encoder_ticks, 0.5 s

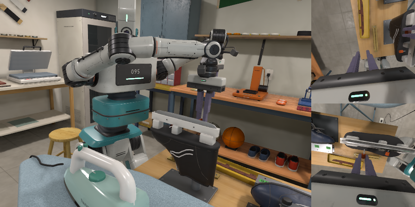R joints 113 -5 -102 58 -63 91 -42, 497 58 263, 0 0 -100, -98 -21 0, 14. L joints 135 51 -111 106 120 -96 64, 404 244 320, 0 -1 -100, 21 -98 1, 26. Torso joints 326. Base. Camera 930 -586 517, -71 66 -26, 67 74 5
3337,1990,884,2704,1331,3084,1571,14,3579,2624,785,3251,3417,953,2775,26,326,0,0,2048

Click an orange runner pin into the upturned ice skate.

3329,2001,880,2726,1324,3067,1581,0,3583,2642,784,3253,3411,937,2764,26,326,0,0,2048
